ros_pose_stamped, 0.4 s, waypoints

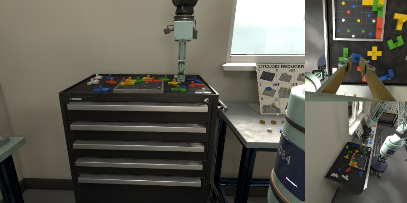R 364 -500 60, 1 0 -100, -11 -99 0, 30. Base. Camera 454 425 232, 5 -95 -31, -100 -5 0
pose: {position: {x: 0.3645, y: -0.4998, z: 0.0598}, orientation: {x: 0.998, y: -0.056, z: 0.004, w: 0.000}}
gripper: {position: 0.0297}
base: {forward: 0.0000, left: 0.0000, turn_left: 0.000}

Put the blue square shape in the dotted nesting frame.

pose: {position: {x: 0.3645, y: -0.5001, z: 0.0358}, orientation: {x: 0.998, y: -0.057, z: 0.001, w: 0.002}}
